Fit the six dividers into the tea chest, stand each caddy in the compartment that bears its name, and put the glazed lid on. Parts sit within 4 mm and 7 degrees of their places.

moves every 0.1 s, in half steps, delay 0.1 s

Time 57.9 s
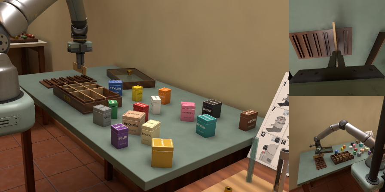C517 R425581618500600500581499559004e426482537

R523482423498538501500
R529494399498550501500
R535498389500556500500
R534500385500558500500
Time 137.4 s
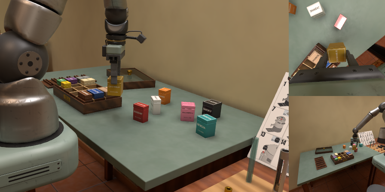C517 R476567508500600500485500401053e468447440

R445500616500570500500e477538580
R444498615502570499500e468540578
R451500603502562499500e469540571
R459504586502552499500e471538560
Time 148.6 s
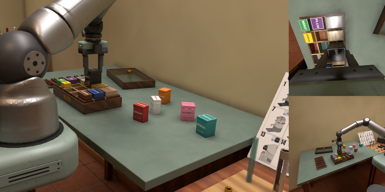C517 R450574555499600500579500561053e480483476

R500538500
R500538500
R500532500
R500522500
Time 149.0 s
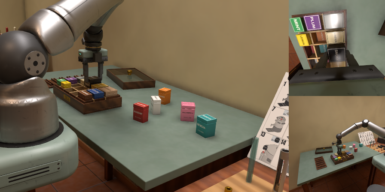C517 R450582556499600500579500561053e480487478

R500514500
R500506500
hold
hold
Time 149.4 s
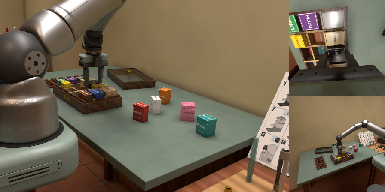C517 R450586556499600500579500561053e480489479

R500500500500500500510
R500500500500500500509
hold
hold
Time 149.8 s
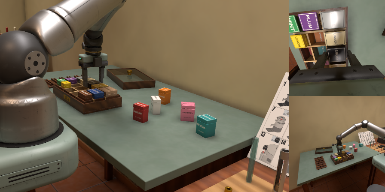C517 R450586556499600500579500561062e480489479

R500492500
R500478500
R509464495499502498500
R520456487499504498500
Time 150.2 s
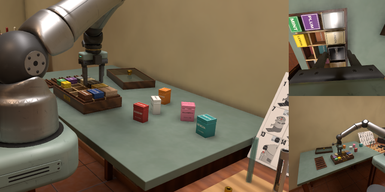C517 R451582555500600500580500561062e480487478

R545462474500510500482e527472464
R576482455500516500500e547474450
R599496443500522500500
R608500438500524500500
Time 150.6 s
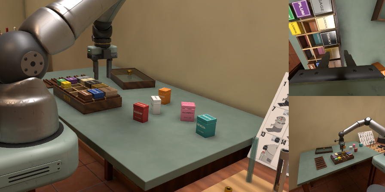C517 R464576548500600500585500553044e485481470

R613500435498524501500
R614500434498524501500
R614500434500524500500e546486434
R613500435500524500500
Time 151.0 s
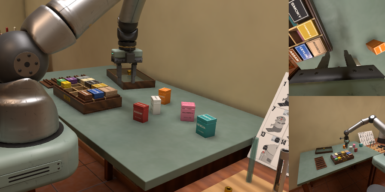C517 R489576534500600500593500536044e495475456

R606504436500524500500
R593506445500520500500
R569512460500514500500
R542518476500508500500
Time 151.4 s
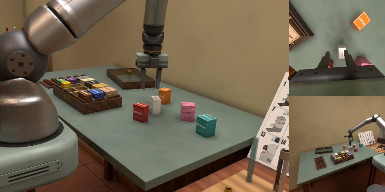C517 R511577521500600500598500520044e503473443

R518516491499504498500
hold
R500502500
hold
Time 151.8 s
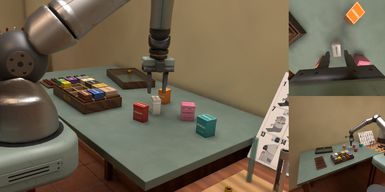C517 R515580519500600500599500517044e505474442

hold
R500516500
R500532500
R500538500e514524508
R500534500e513522506
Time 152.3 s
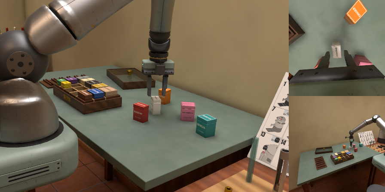C517 R515583519500600500599500517044e506476443

R500522500e506512506
R498508501500500500460e499504503
R499502498500500500460
R500500500500500500460
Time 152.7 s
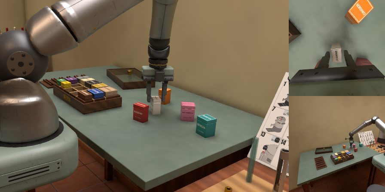C517 R515588519500600500599500517043e507479444

R500500500500500500490
R500500500500500500490
R500500500500500500490
R500498500
R500486500
R500470500
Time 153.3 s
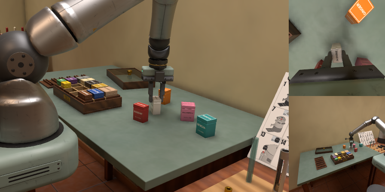C517 R515588519500600500599500517029e507479444

R500440500
R498418501500502500500
R487418501500514500500
R472434503498530501500
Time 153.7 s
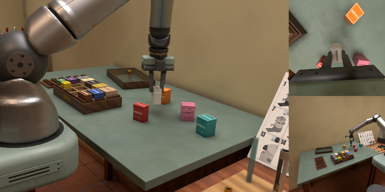C517 R514576519500600500599500516029e504473440

R445462510498552501500e462464507
R423488512500576500500e454466521
R412500514500588500500
R408500515500594500500
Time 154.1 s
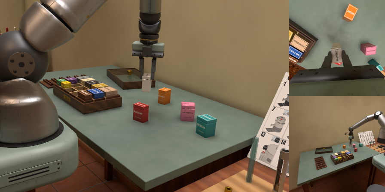C517 R503567520500600500597500477029e495464442

R405500514500596500500
R405498514500596500500
R405498514500598500500
R405500514501598502500e438482525
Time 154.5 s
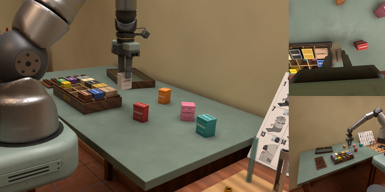C517 R482567523500600500557500418029e480457449

R405500514500596500500e439486523
R407500513500596500500e435488524
R403498515500596500500e432490523
R408498515500594500500e433492520
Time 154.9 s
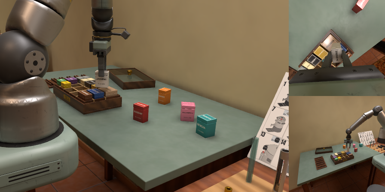C517 R461567526500600500485500401029e465453455

R417500514500586500500e441496518
R429502511500572500500e450500514
R453510508502548499500e468502513
R476514503502524499500e486504511
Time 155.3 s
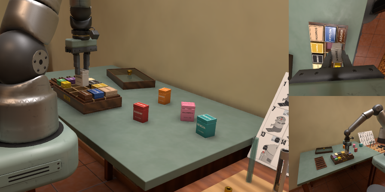C517 R444567529500600500433500426029e452453459

R493510500501510502500e495504508
R498504501
hold
hold
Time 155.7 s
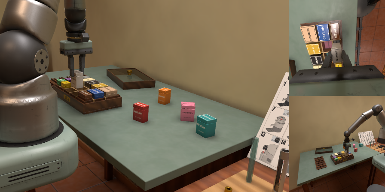C517 R439569530500600500421500439029e450453460

R502512499
R502524499
R500532500
R500534500
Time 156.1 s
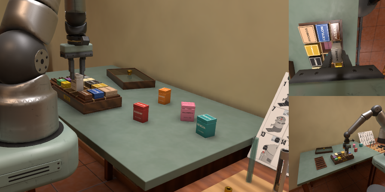C517 R439573530500600500421500439029e450454462

R500536500
R500538500
R499538498
R500532500
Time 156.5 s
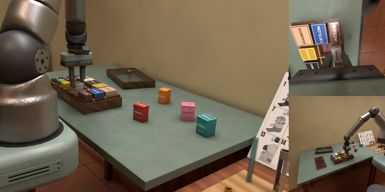C517 R439581530500600500421500439029e450458466

R500522500
R500514500
hold
R500502500
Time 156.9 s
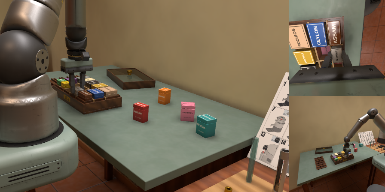C517 R439586530500600500421500439029e450460469

hold
hold
R500500500500500500510
R500500500500500500509
hold
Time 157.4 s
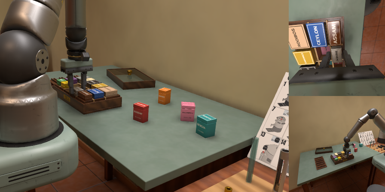C517 R439586530500600500421500439039e450460469

hold
R500492500
R500480500
R505466497
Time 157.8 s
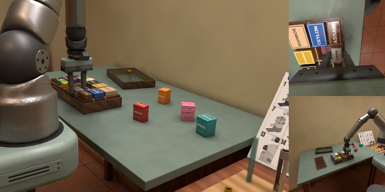C517 R439585530500600500421500439038e450460469

R518454491
R541460479499496498506
R569480464499492498500e538480462
R591494453498492501500
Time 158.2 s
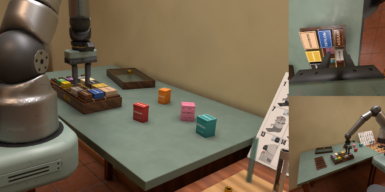C517 R446576526501600500422501437044e451455463

R607500445498490501500
R610500442500488500500
R611500441500490500500
R612500442500490500500
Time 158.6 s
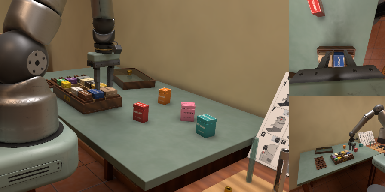C517 R469576514500600500427500431044e462452454

R612500442500490500500
R605502445500490500500e550502462
R593508452500490500500e547506469
R568514465499494498500e534510483
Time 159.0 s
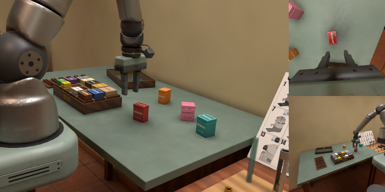C517 R493576502500600500433500426044e473451444

R538518481499498498500e524510497
R516516492500498500500e512508504
Re504504502
hold
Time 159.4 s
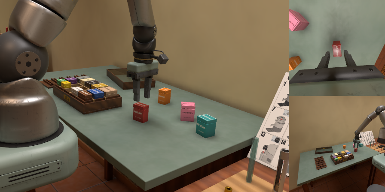C517 R501580498500600500435500424044e479453443

hold
hold
R498516501
R498530501
R500536500
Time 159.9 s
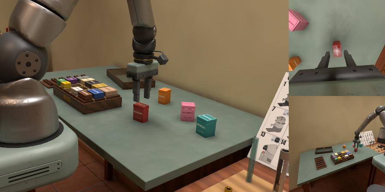C517 R501581498500600500435500424044e479454443

R500534500
R499522503
R501510502500500500460
R500502500500500500460
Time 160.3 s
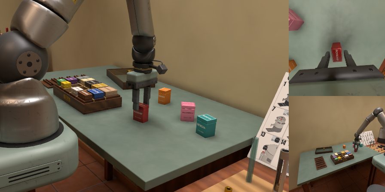C517 R501588498500600500435500424044e481457447

R500500500500500500464
hold
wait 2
R500498500
R500488500
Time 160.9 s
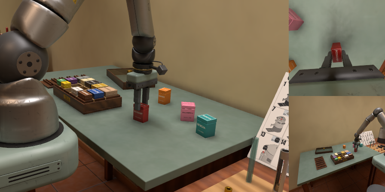C517 R501588498500600500435500424029e481457447

R500472500
R499442498
R498418501500496500500
R490418506500488500500
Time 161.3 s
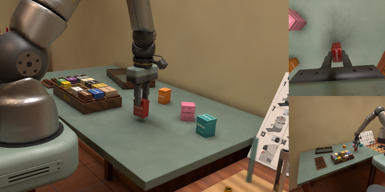C517 R501584498500600500435500424029e479454444

R480434513500474500500
R457462526500450500500e488488488
R439486538500428500500e500502504
R430498546498416501500e503508517
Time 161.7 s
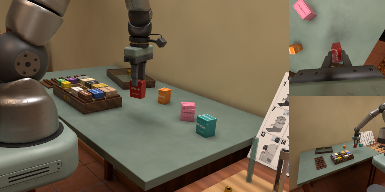C517 R495567501500600500454500411029e473448438

R423500547500410500500e505512523
R422500548500406500500
R421502547500406500500
R422500548500408500500
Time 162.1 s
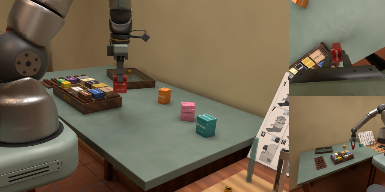C517 R479567512500600500521500402029e474450442

R422500548501408502500
R423500547501406502500e513530537
R423500547500406500500e514534541
R423500547500408500500e508536547
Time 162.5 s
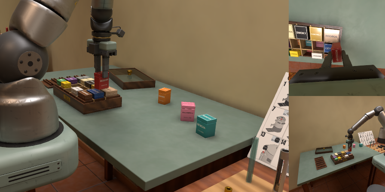C517 R461567522500600500581500441029e475455450

R422500548500408500500e503538550
R422500548500406500500e499542552
R423500547500408500500e497544552
R431502540501418502500
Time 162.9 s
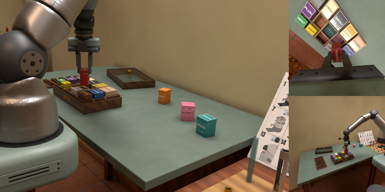C517 R444567533500600499600500510029e476464461

R441504534501432502500
R463510523502456499500
R483514511502478499500
R495510503501490502500
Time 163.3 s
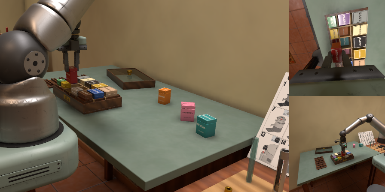C517 R431568540500600500582500557029e474472470

hold
R500500500
hold
R500502500
R502512499499500498500
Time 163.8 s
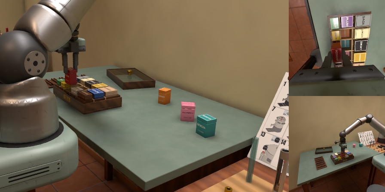C517 R431569541500600500579500561029e474473471

R502522499
R500530500
R499534498
R500538500
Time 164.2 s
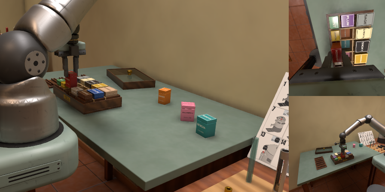C517 R431574541500600500579500561029e474475473

R500538500e505522516
R500536500
R500532500
R500524500
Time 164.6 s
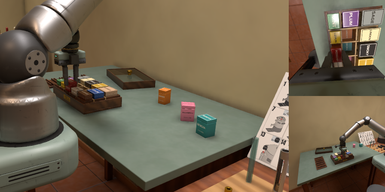C517 R431582541500600500579500561029e475479476

R500514500
hold
R500500500
hold
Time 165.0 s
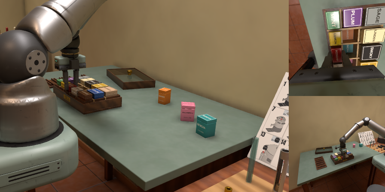C517 R431586541500600500579500561029e475481477

R500500500
R500500500500500500510
R500500500500500500509
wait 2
R500498500
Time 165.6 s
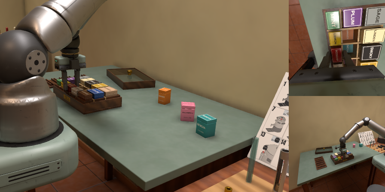C517 R431586541500600500579500561038e475481477

R500488500
R502474499
R510458494500504500500
R524454485500512500524
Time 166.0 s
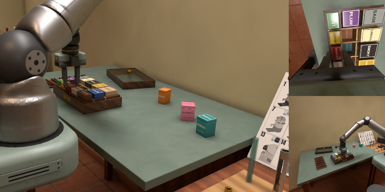C517 R431582541500600500580500561038e475479476

R555470471500522500500
R581488457500532500500e542470446
R598498446500538500500
R607500441498542501500
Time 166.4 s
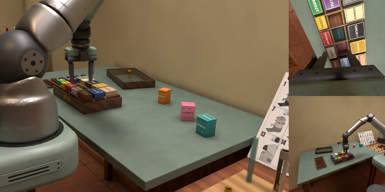C517 R445576533500600500590499544062e480471466

R610500439498544501500
R612500438500544500500
R610500439500544500500
R610500439500544500500e528482435
